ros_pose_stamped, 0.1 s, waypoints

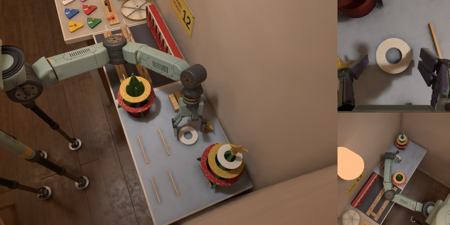R 758 -299 45, -11 -41 -91, -97 26 0, 96. Base. Camera 533 -575 859, 19 41 -89, 94 -34 4
pose: {position: {x: 0.7581, y: -0.2989, z: 0.0446}, orientation: {x: 0.594, y: -0.775, z: 0.130, w: 0.172}}
gripper: {position: 0.0963}
base: {forward: 0.0000, left: 0.0000, turn_left: 0.000}

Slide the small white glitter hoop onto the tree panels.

pose: {position: {x: 0.7554, y: -0.3089, z: 0.0230}, orientation: {x: 0.597, y: -0.773, z: 0.132, w: 0.172}}
base: {forward: 0.0000, left: -0.0005, turn_left: 0.000}
